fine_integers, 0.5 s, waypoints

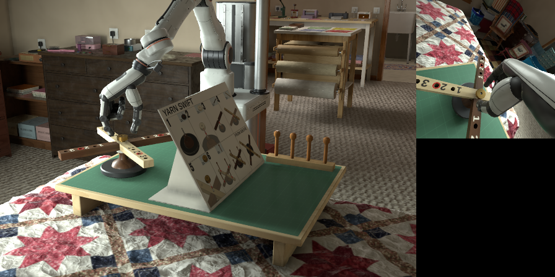R 775 0 910, -3 3 -100, 62 -78 -5, 29, tips 21 32 176, 21 102 178, 9 61 105, -14 58 92, -31 56 83. Base. Camera 1986 886 1348, -86 -41 -30, -43 90 0
77549,-35,91034,-29258,-10233,319,2872,2073,3150,17624,2127,10190,17796,891,6114,10472,-1387,5752,9220,-3076,5593,8342,0,0,0

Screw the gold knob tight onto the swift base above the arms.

77582,-3,93233,-29250,-10235,345,2882,2075,3162,17625,2106,10135,17792,874,6147,10532,-1389,5746,9336,-2985,5503,8406,1,-2,0
